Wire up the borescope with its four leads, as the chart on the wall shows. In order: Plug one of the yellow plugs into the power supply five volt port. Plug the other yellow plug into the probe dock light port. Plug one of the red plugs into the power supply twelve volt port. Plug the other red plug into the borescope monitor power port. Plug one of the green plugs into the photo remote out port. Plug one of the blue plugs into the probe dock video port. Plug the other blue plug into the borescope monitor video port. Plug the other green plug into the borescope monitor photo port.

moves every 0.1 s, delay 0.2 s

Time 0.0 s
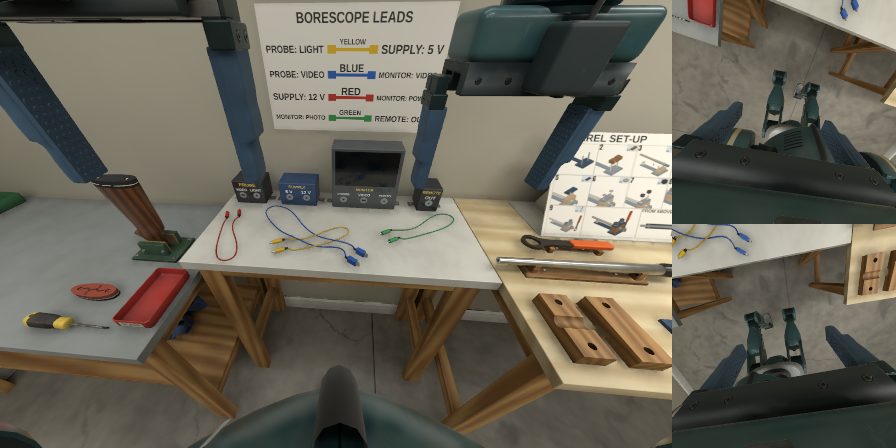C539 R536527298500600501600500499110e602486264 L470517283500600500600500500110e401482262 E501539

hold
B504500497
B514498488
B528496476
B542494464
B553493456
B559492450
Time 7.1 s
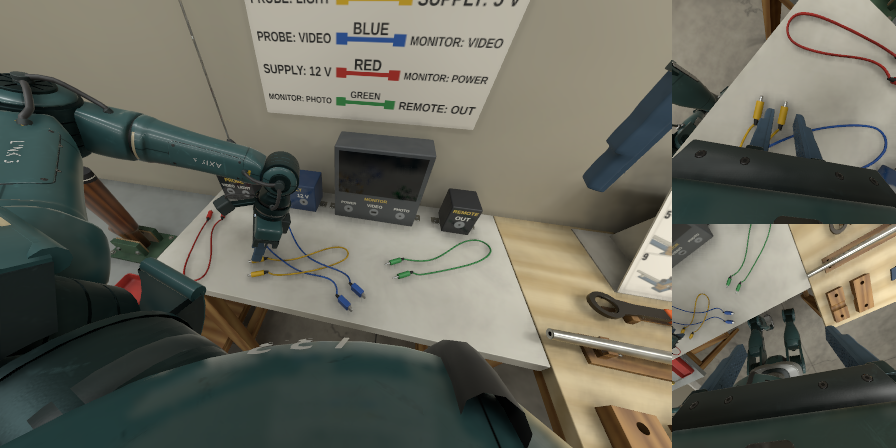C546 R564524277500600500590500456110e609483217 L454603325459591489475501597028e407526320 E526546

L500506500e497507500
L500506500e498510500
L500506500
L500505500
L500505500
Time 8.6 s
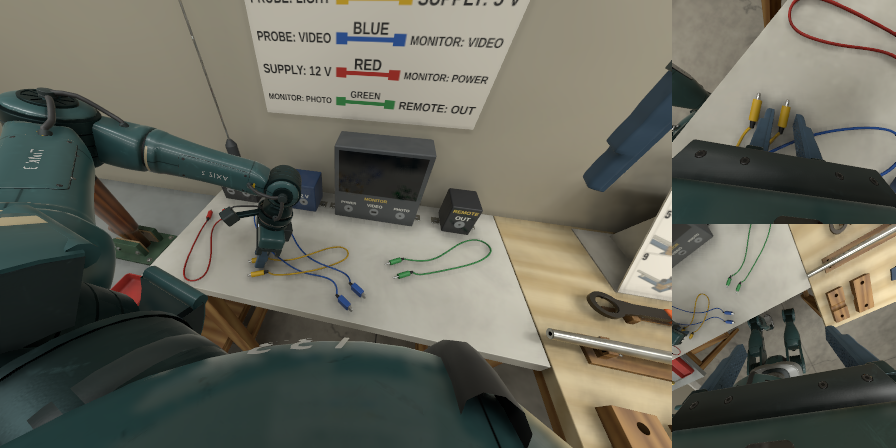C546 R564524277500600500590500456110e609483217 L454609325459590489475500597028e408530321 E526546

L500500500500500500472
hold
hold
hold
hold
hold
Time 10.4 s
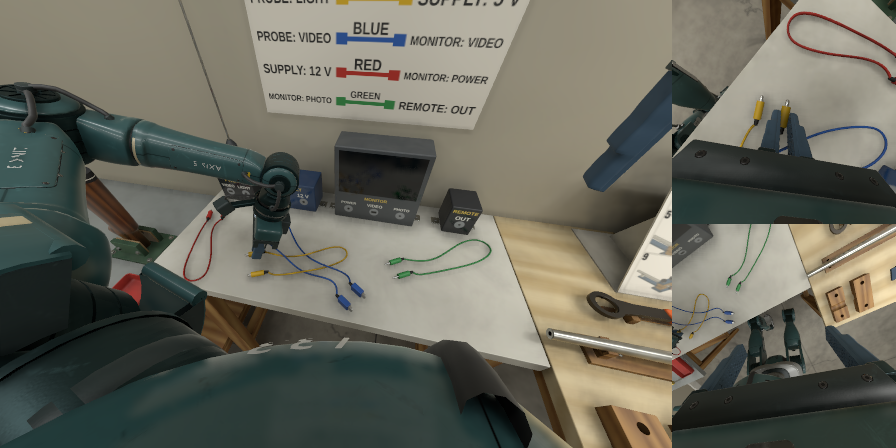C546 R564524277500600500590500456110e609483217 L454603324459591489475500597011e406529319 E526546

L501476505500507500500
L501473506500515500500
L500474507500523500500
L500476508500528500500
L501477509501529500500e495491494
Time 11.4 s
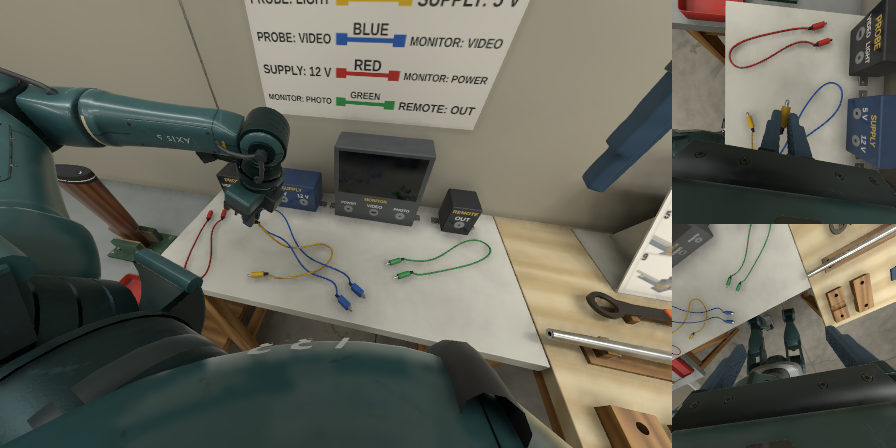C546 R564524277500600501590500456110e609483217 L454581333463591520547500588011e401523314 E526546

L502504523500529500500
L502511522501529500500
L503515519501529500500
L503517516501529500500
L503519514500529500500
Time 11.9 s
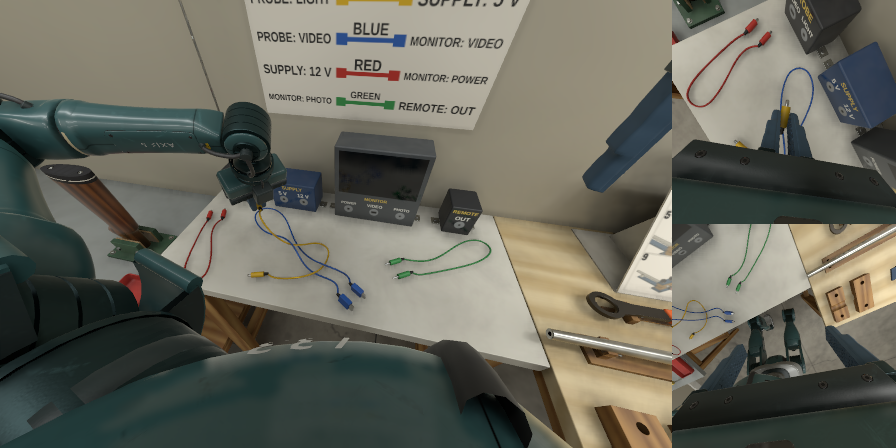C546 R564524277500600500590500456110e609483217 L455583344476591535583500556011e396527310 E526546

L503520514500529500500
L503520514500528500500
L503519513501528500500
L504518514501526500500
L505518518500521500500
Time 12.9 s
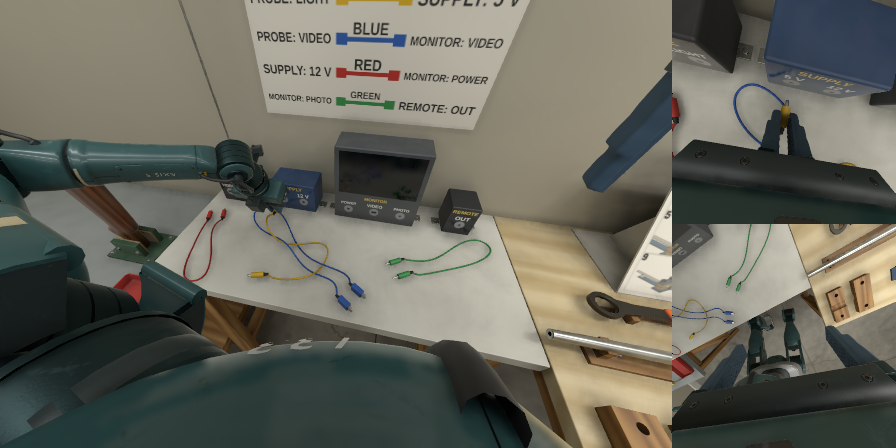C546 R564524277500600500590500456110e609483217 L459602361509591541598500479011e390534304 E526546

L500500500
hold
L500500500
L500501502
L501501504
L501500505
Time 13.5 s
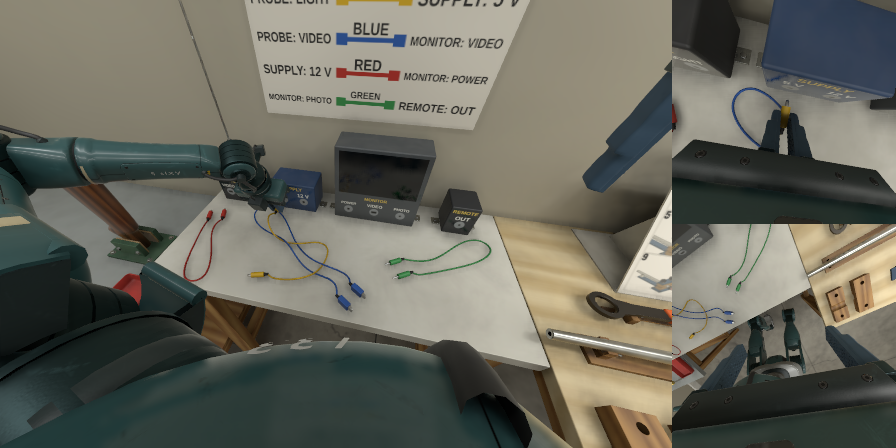C546 R564524277500600500590500456110e609483217 L459602363509591541598500479011e391534305 E526546

L501500506
L501500506
L501500506
L502500505
L501500505
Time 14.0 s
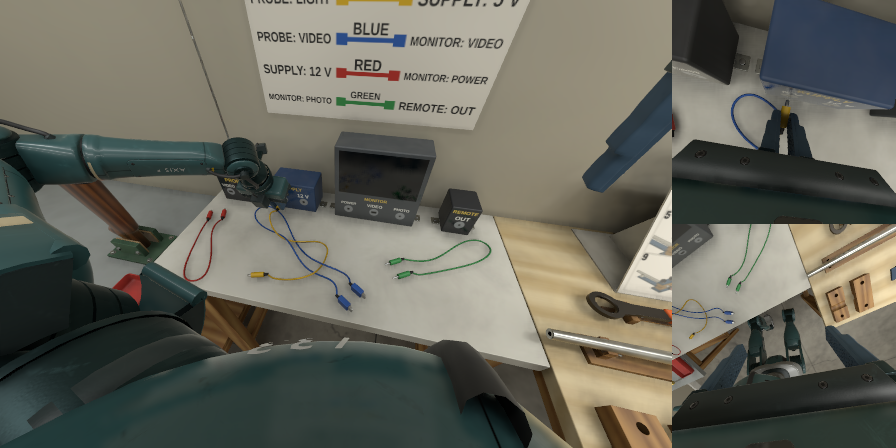C546 R564524277500600500590500456110e609483217 L460603366509591541598500479011e392534307 E526546

L501500506
L501500507
L501500508
L501500509
L500501500500500500500
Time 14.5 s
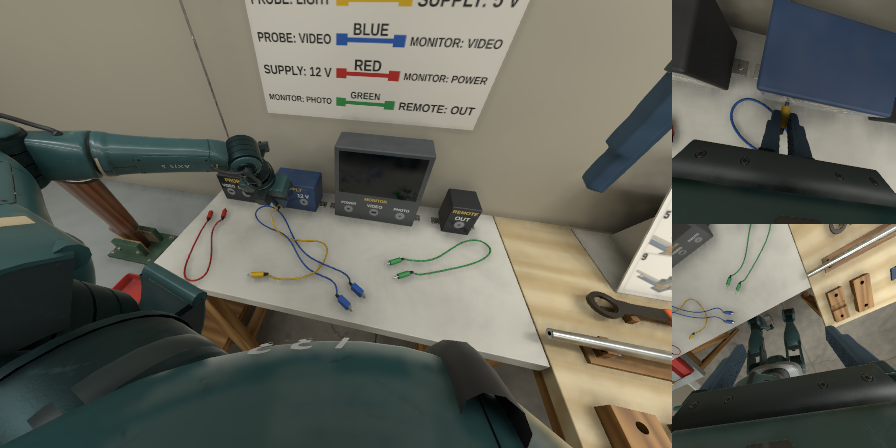C546 R564524277500600501590500456110e609483218 L460603368509591541598500479011e394533309 E526546

L500500500501500500500
hold
hold
hold
hold
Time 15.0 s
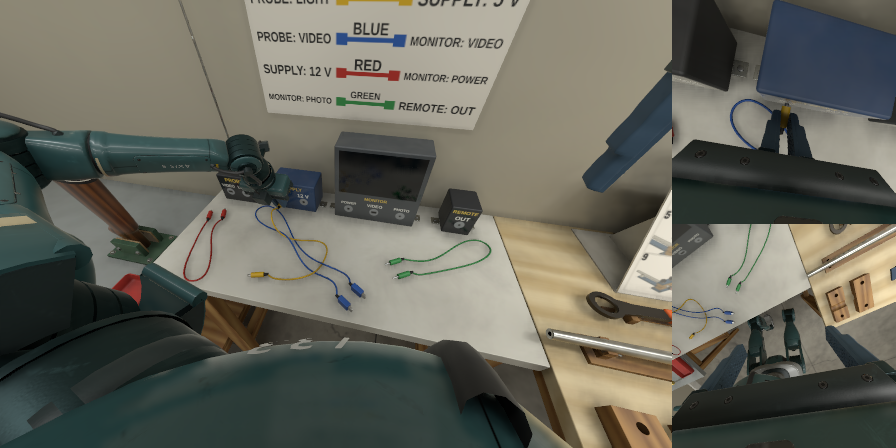C546 R564524277500600501590500456110e609483217 L460603368509591541598500479011e394533308 E526546

L501500504501500499500
L502500508
L502499511
L502500514
L502500511
hold
L500500504
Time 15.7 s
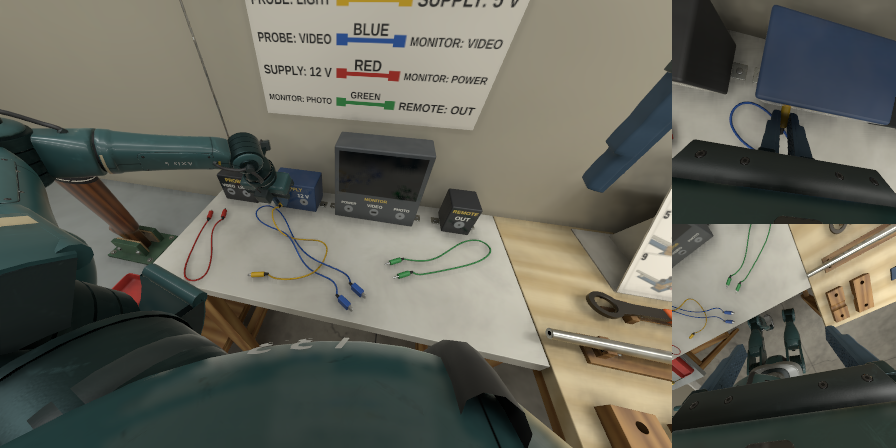C546 R564524277500600501590500456110e609483218 L461603370509591539598499479011e395533310 E526546

L500500500
L500499499
L500499499
hold
hold
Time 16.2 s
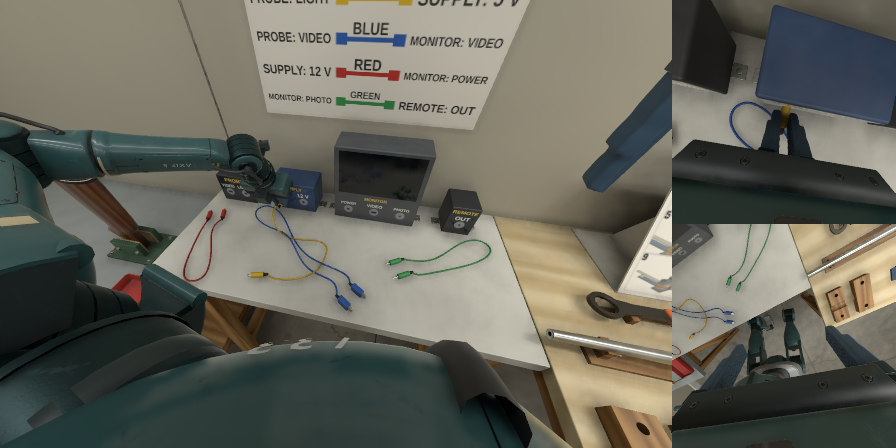C546 R564524277500600500590500456110e609483217 L461603369509591541598499479011e394533308 E526546

L500499499500500500516
hold
hold
hold
hold
hold
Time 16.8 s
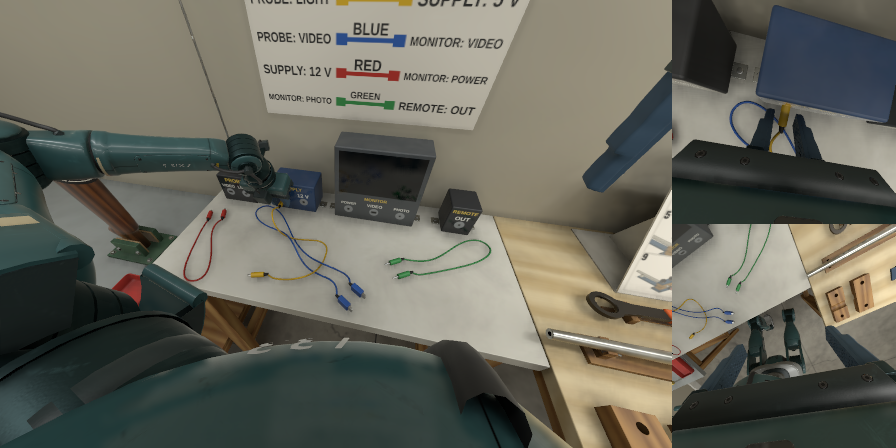C546 R564524277500600501590500456110e609483217 L461602369509591541598499479027e394533308 E526546

L498491493
L497482486500498500500
L497479479500490500500
L497482474500482500500
L497487474500477500500
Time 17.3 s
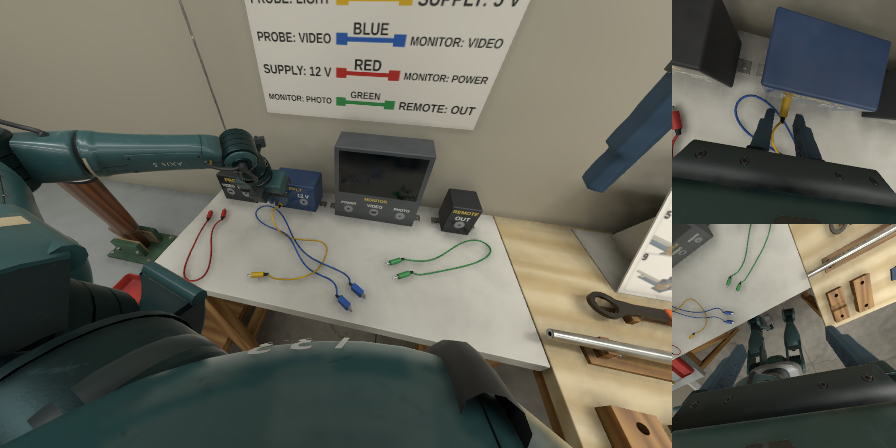C546 R564524277500600500590500456110e609483217 L460597363507591542599499485027e391533306 E526546

L497491476500475500500
L498495477499474500500
L498497477499473500500
L498498477500473500500e510493512
L498499476500474500500e512491512
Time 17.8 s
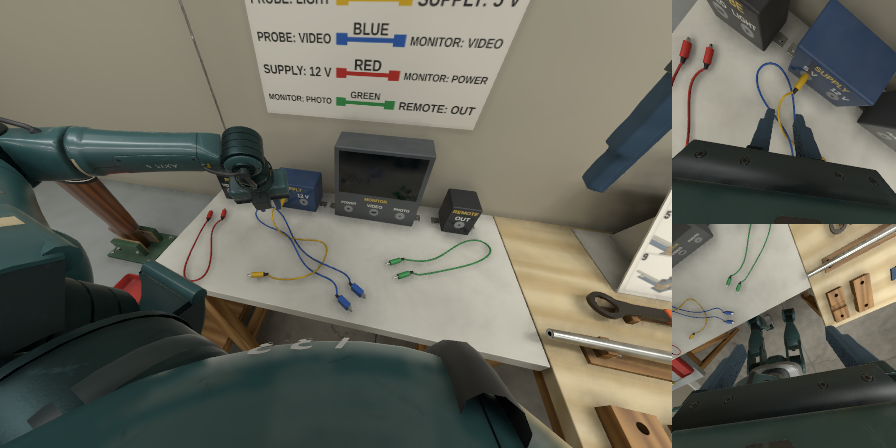C546 R564524277500600500590500456110e609483217 L459592351490591541597499525027e392533307 E526546

L498500476499474500500
L498501476499474500500
L498502476499474500500
L498502476500473499500
L498503476500473499500
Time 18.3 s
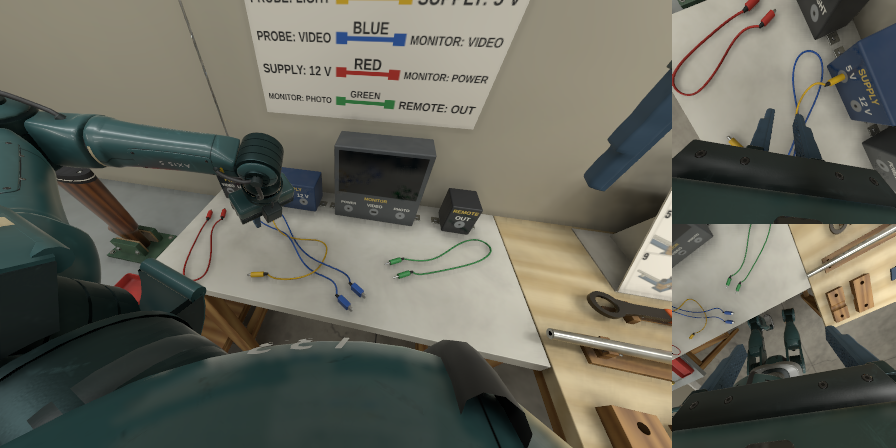C546 R564524277500600500590500456110e609483217 L458591337471591530571499571027e400529314 E526546

L498504476499474500500
L498505476499474500500
L498506477500474500500
L499508477500474500500e508500506
L499510478499474500500e504501504
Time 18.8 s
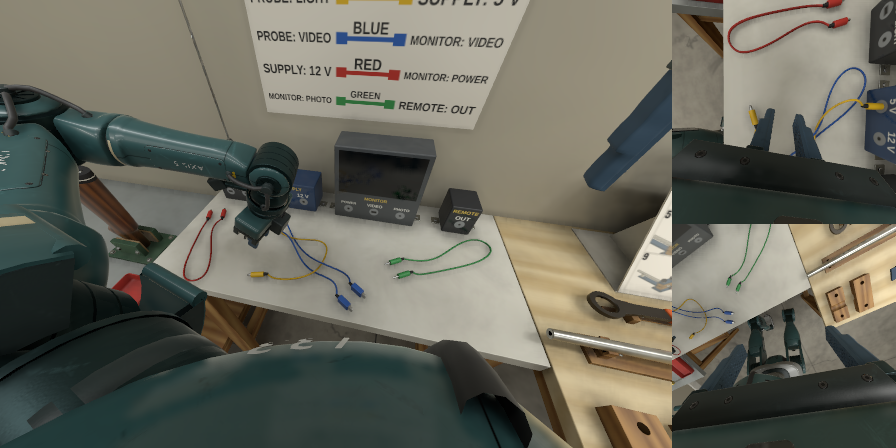C546 R564524277500600500590500456110e609483217 L457593326461591515534499594027e404529318 E526546

L499515480499476500500e502504503
L499518482500481500500
L500518488500489500500
L500516494
L500510499
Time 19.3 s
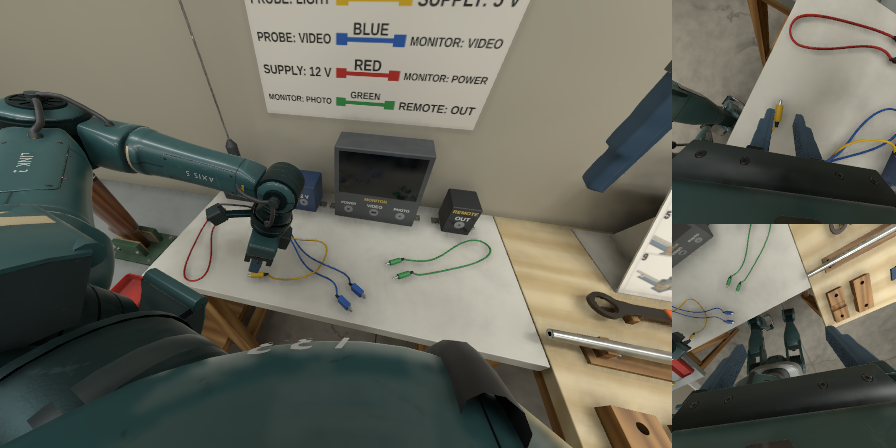C546 R564524277500600501590500456110e609483217 L456601315458591498494499600027e407531320 E526546

L500503500500500499500
hold
hold
L500500500
L498502500
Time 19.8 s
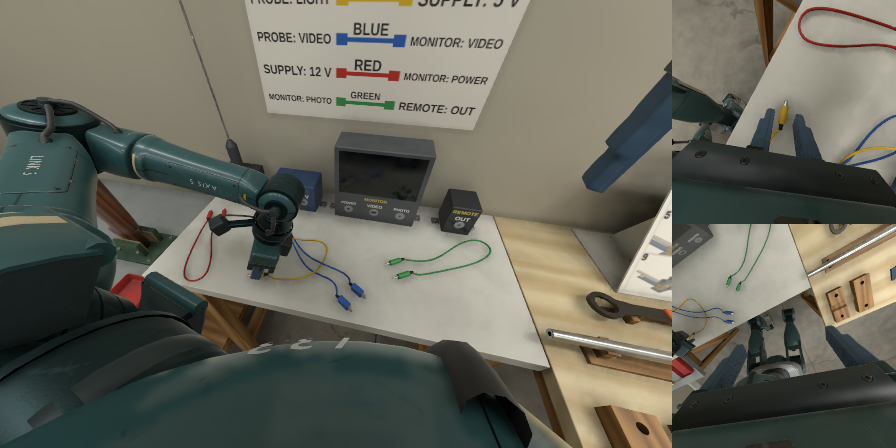C546 R564524277500600501590500456110e609483217 L456604315459591498492499600027e407533320 E526546

L497504500499499501500
L498506500
L500506500
L500506500
L500506500
L500506500
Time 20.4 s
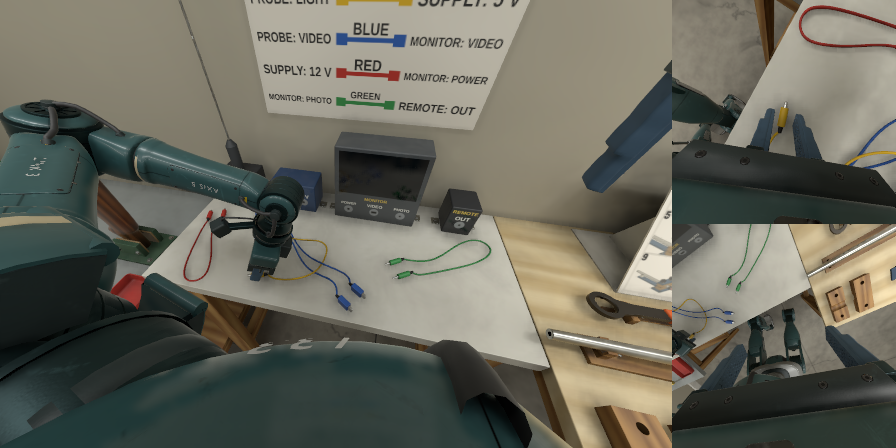C546 R564524277500600500590500456110e609483217 L455607315458591496492500600027e408534320 E526546

L500506500
L500506500
L500505500
L500505500
L500500500
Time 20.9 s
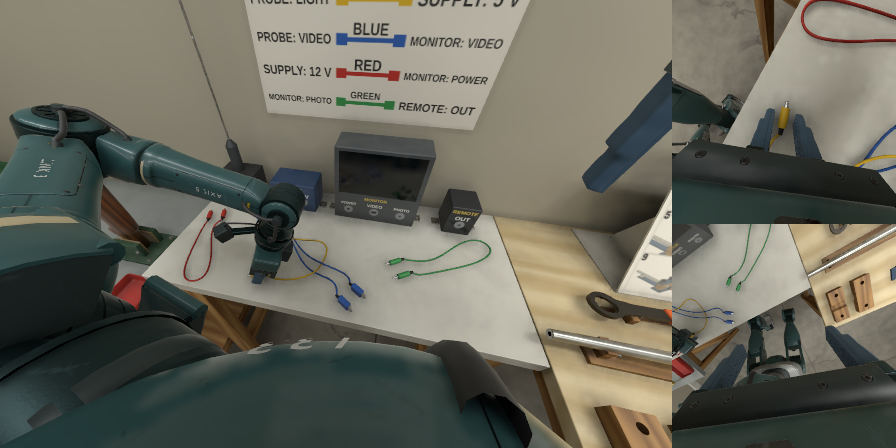C546 R564524277500600500590500456110e609483217 L455610315458591496492500600027e408535321 E526546

hold
hold
hold
hold
hold
L500500500500500500473
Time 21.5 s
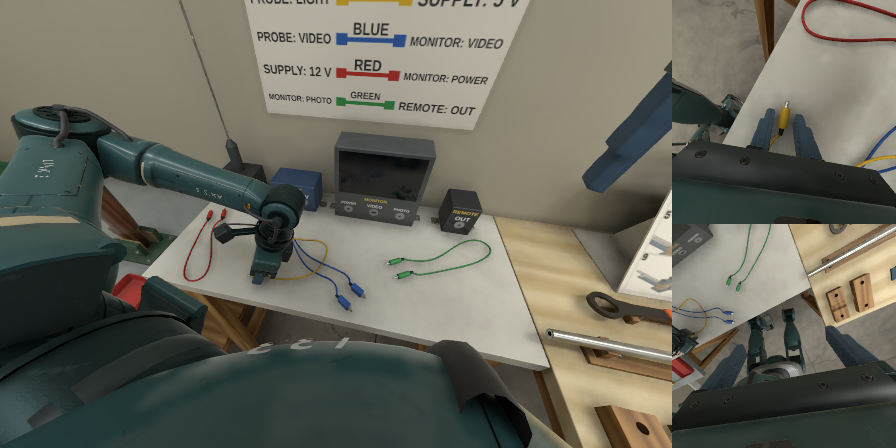C546 R564524277500600500590500456110e609483217 L455610315458591496492500600027e408535321 E526546

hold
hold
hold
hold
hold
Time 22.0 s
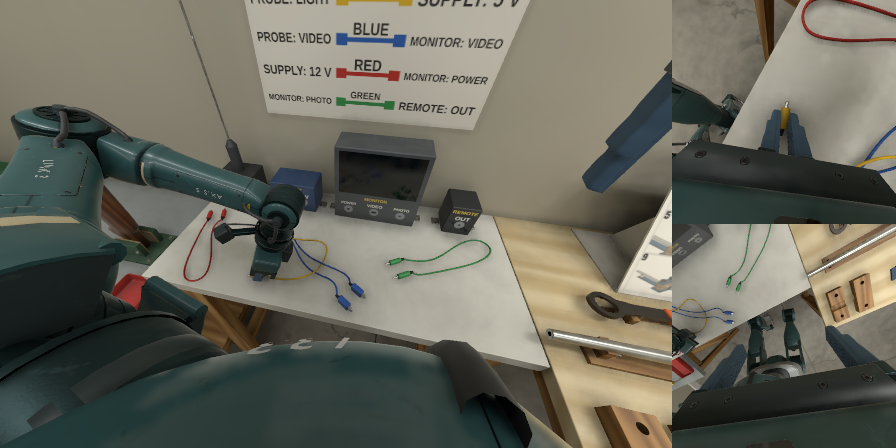C546 R564524277500600500590500456110e609483217 L455610315458591496492500600011e408535321 E526546

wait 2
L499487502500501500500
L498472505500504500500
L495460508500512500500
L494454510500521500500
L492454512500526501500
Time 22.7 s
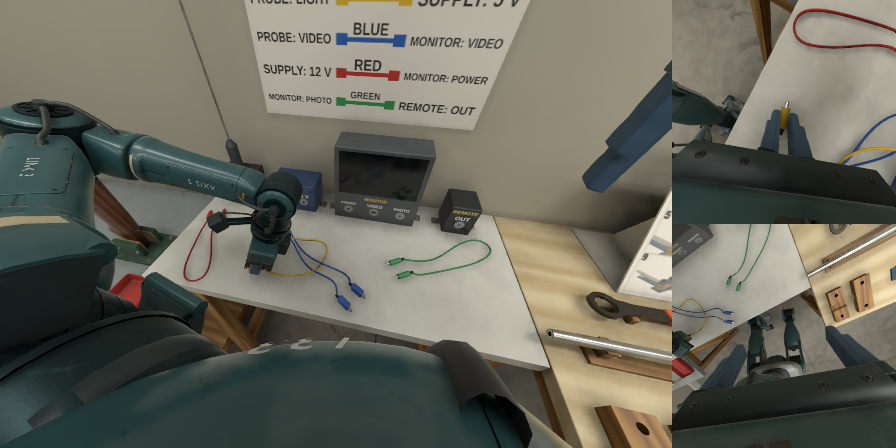C546 R564524277500600500590500456110e609483217 L455602316458591498496500600012e406533320 E526546

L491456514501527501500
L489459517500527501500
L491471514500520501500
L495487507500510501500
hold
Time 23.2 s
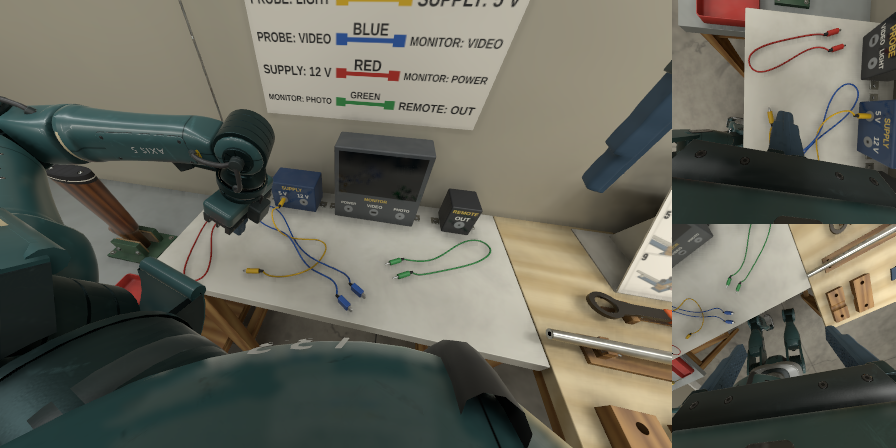C546 R564524277500600500590500456110e609483217 L450579323462591517541500591000e397528312 E526546

hold
L501510496500495500514
L503521491500489500528
L505532488500481500500
L506539487500475500500
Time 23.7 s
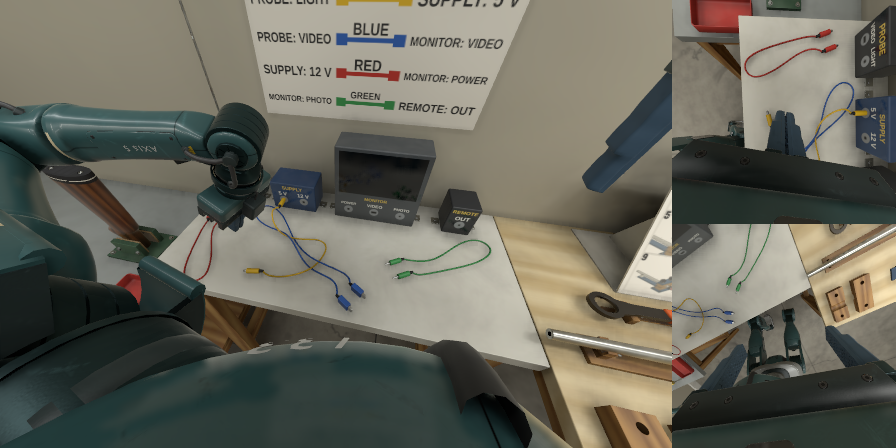C546 R564524277500600501590500456110e609483217 L450581322461591517539500592010e397529311 E526546

L505541489500474500500
L503538491500477499500
L502529495500486499500
L501520498
L501511499
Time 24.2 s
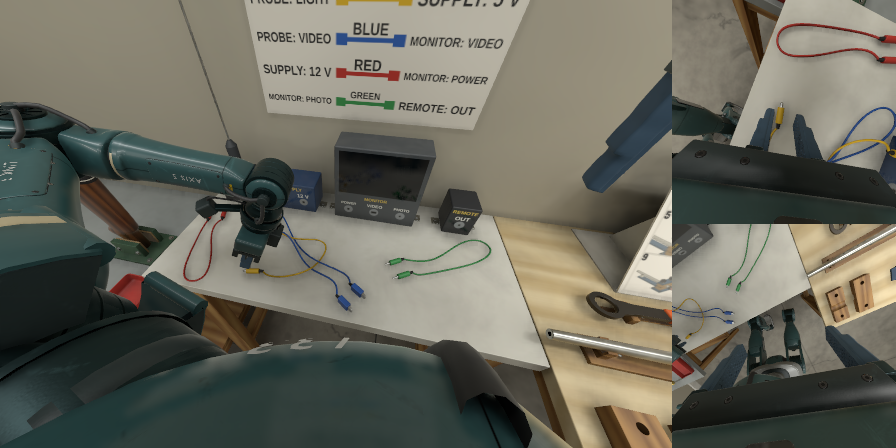C546 R564524277500600501590500456110e609483217 L452600317457590501502500600028e402533316 E526546

hold
L500500500
hold
hold
L499502500500499500500e501497500
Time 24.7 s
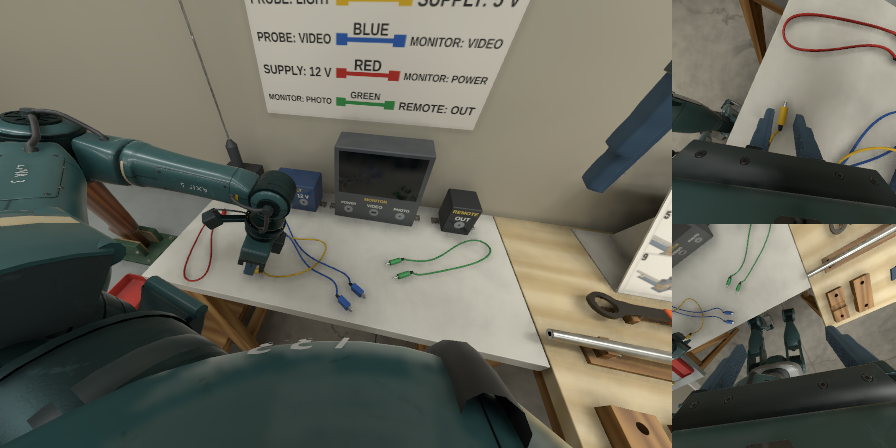C546 R564524277500600501590500456110e609483217 L452604317458591500500500600028e403535317 E526546

L499504500
L499505500
L500506500
L500506500
L500506500
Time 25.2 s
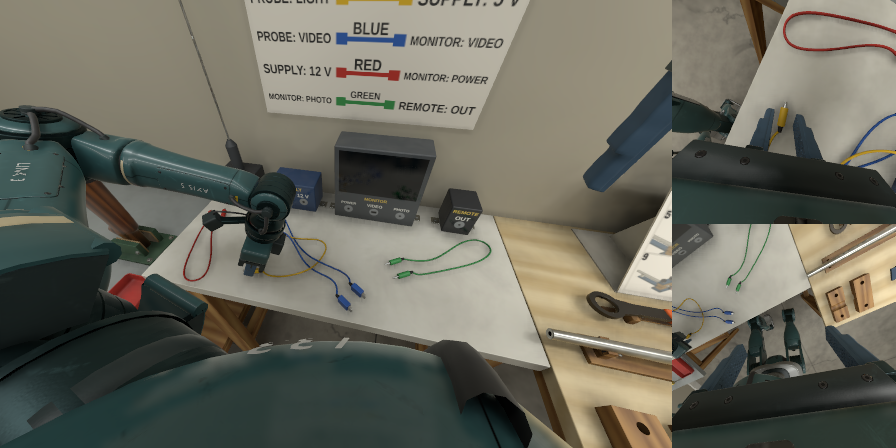C546 R564524277500600500590500456110e609483217 L452606317458591500499500600028e403535317 E526546

L500506500
L500506500
L500506500
L500506500
L500506500
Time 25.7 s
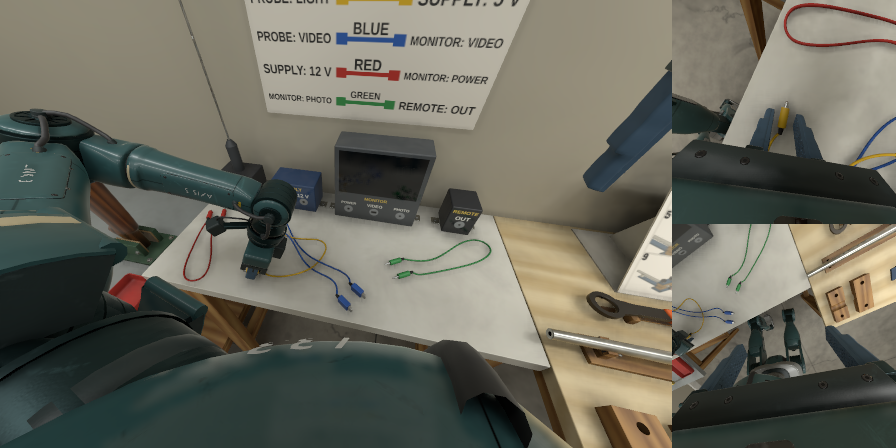C546 R564524277500600501590500456110e609483217 L452608317458591500499500600028e404536318 E526546

L500506500
L500500500
hold
hold
hold
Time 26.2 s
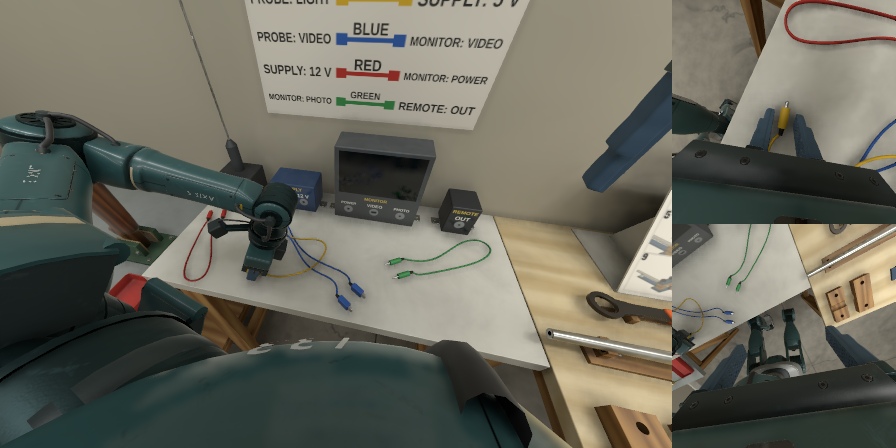C546 R564524277500600501590500456110e609483217 L452609317458591500499500600028e404536318 E526546

hold
hold
L500500500500500500472
hold
hold
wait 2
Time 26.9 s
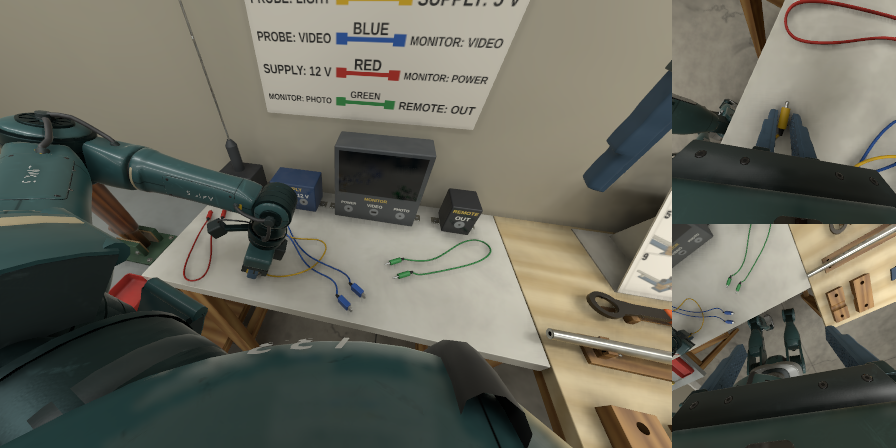C546 R564524277500600500590500456110e609483217 L452610317458591500499500600014e404536318 E526546

hold
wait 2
L499487503500501500500
L498473505500503500500
L496462508500511500500
L495457510500520500500
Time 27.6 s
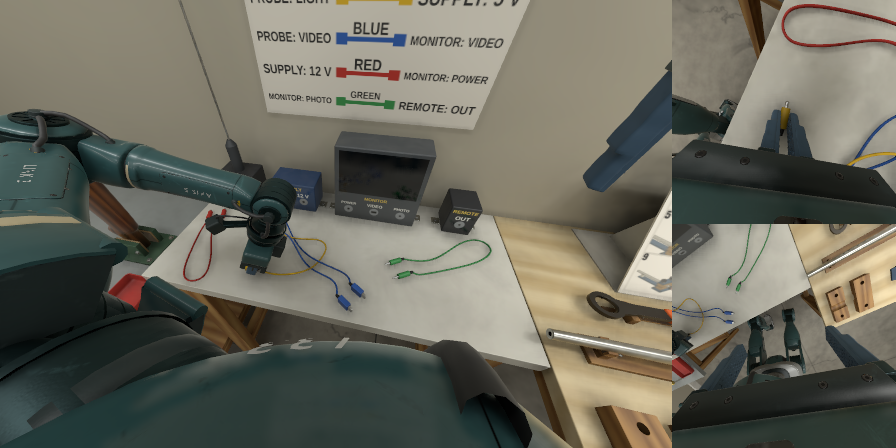C546 R564524277500600500590500456110e609483217 L452604318458591501501500600011e403535317 E526546

L493456511500525500500
L492458513500526501500
L490461516500527501500
L489463518500527501500
L485468522501526501500
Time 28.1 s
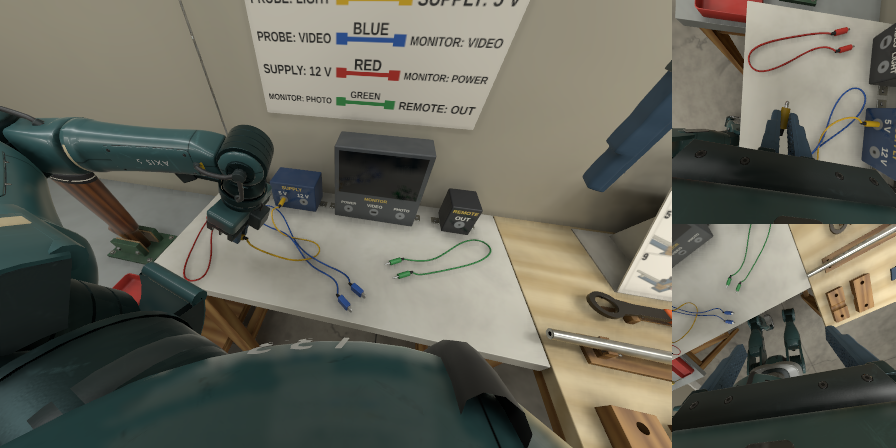C546 R564524277500600500590500456110e609483217 L448582325462591518543500590011e394531308 E526546

L482474527501526500500
L479484531500526500500
L477494533500527501500
L477504534501527501500
L478512534501527500500
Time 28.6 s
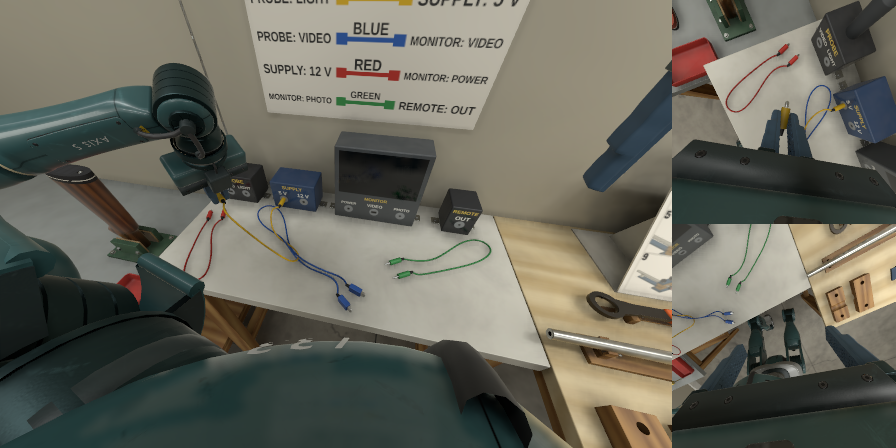C546 R564524277500600500590500456110e609483217 L439571337474591532577500564011e385534297 E526546

L482521532501527500500e490515474
L487528529501527500500e493512480
L493533524501526500500e494509483
L496537520501526501500e496505488
L499538520501526500500e499502495
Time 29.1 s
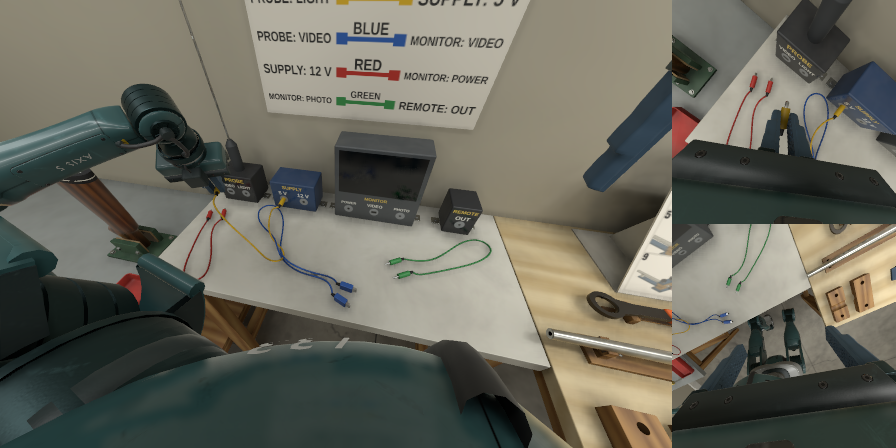C546 R564524277500600501590500456110e609483217 L430580354492591541598499520011e379541283 E526546

L501538522500525500500e502499505
L503533525500518500500
L505528525500510500500
L505519520
L504511513
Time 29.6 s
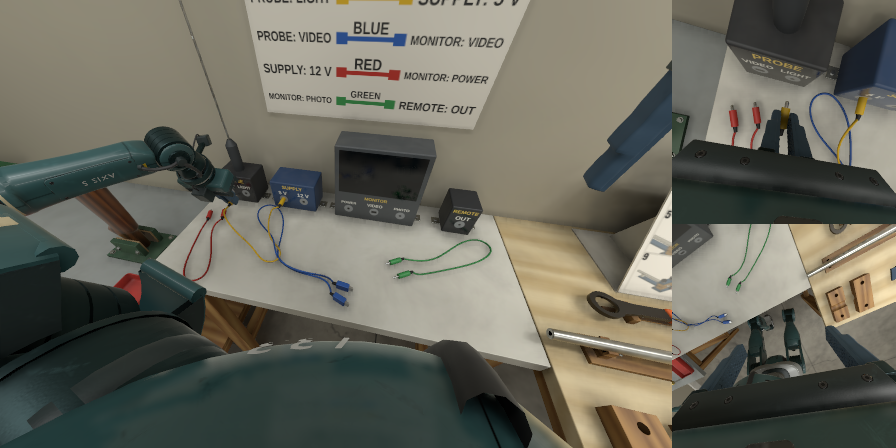C546 R564524277500600500590500456110e609483217 L429599366508591541598500481011e379542283 E526546

L502504507
hold
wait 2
L501500501
L502500503
L502499505
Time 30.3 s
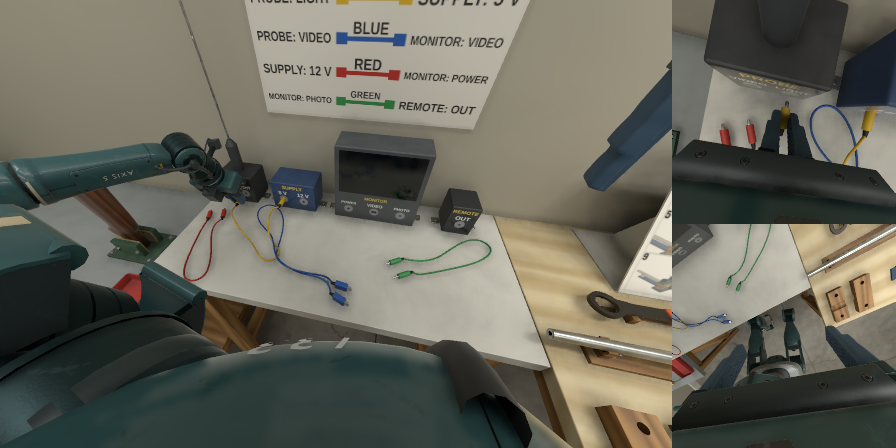C546 R564524277500600501590500456110e609483217 L430603371509591541598500479011e381539289 E526546

L501499505
L501500505
L501500506
L501500506
L501500507
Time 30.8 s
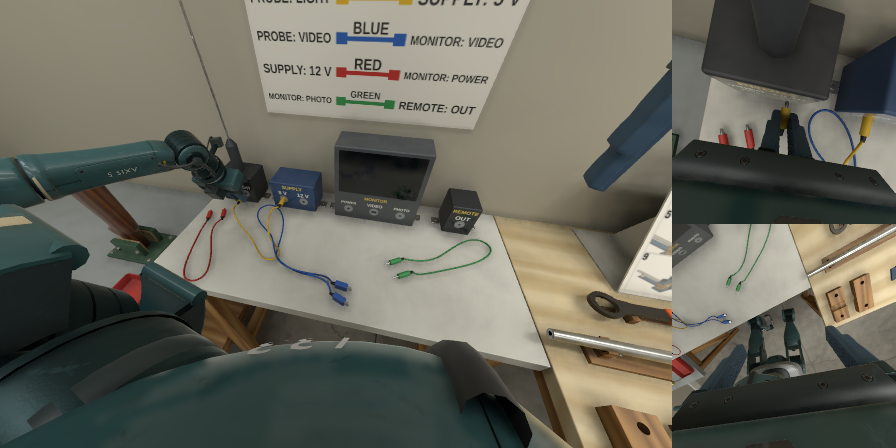C546 R564524277500600500590500456110e609483217 L431603373509591541598500479011e382539292 E526546

L502501507
L502501509
L500501500500500500500
hold
hold
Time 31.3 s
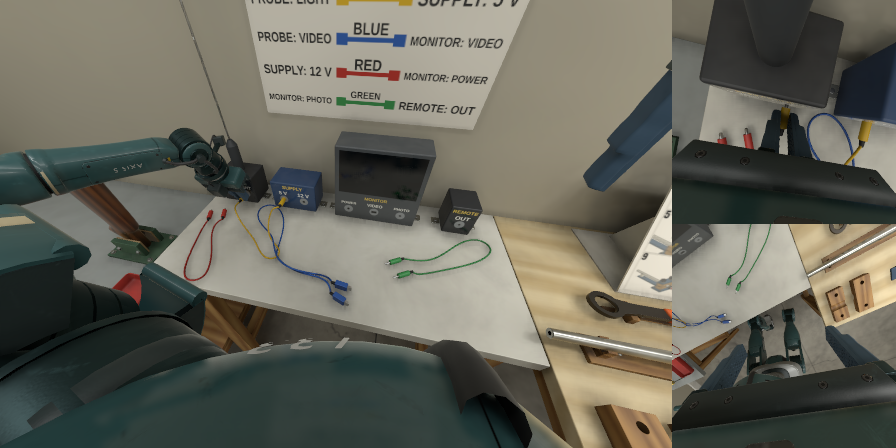C546 R564524277500600501590500456110e609483218 L431603375509591540598500480011e383538294 E526546

hold
L500501500500501500500
hold
L501500501
L501500504501500500500
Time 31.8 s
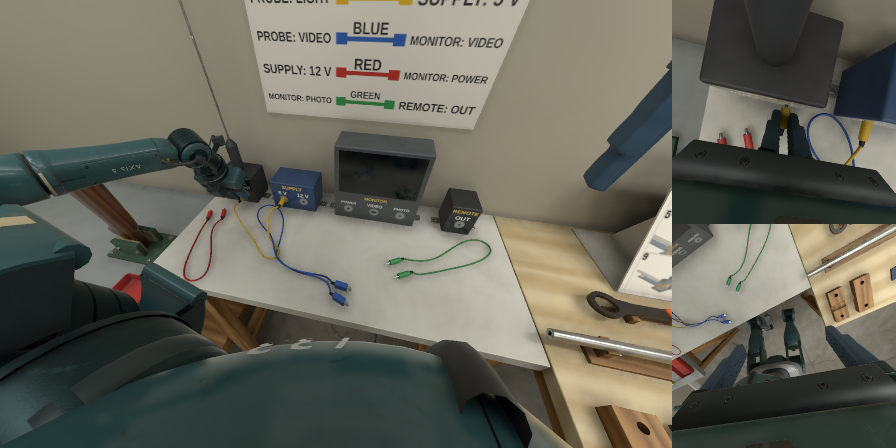C546 R564524277500600501590500456110e609483217 L431603374509591541598500479011e383538293 E526546

L502500508
L502500511
L502500513
L502500510
L501500508
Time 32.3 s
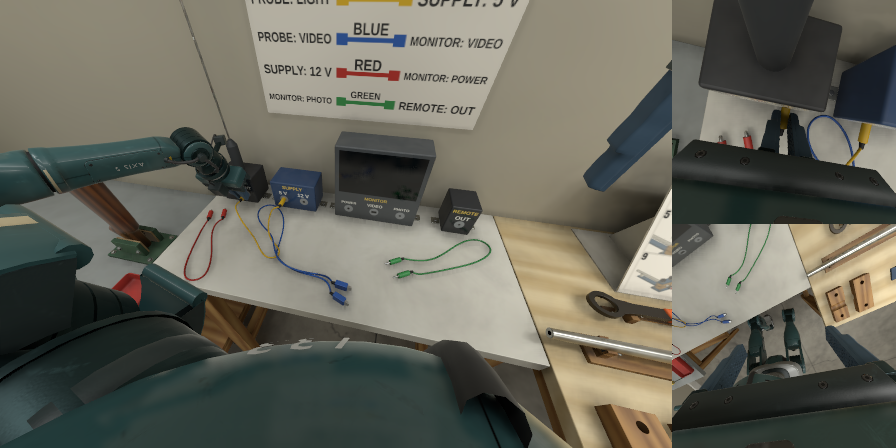C546 R564524277500600501590500456110e609483218 L432603376509591540598500479011e384538295 E526546

L500500503
L500500499
L500500499
L500500499
hold
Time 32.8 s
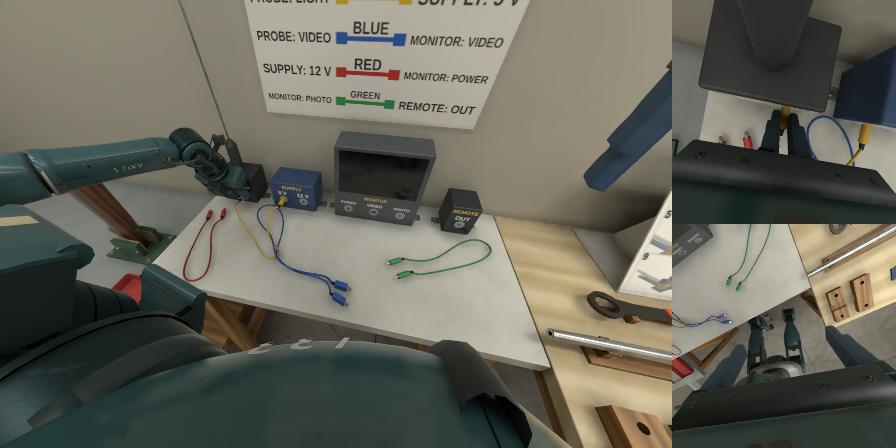C546 R564524277500600500590500456110e609483217 L431603375509591541598500479011e383538294 E526546

hold
L500500499499500500516
hold
L500499499500500500500
hold
hold
